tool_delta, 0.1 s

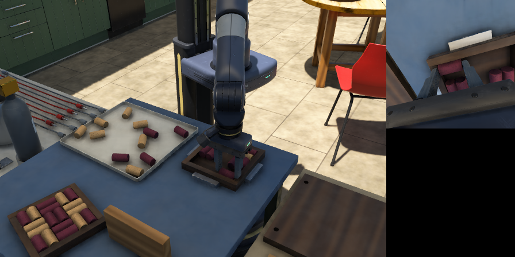R 73 653 767, 1 100 0, -82 1 57, 48. Base. Camera 692, -2 56 83, 100 3 0

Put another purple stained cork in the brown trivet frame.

R500500500500500500514 B500500500
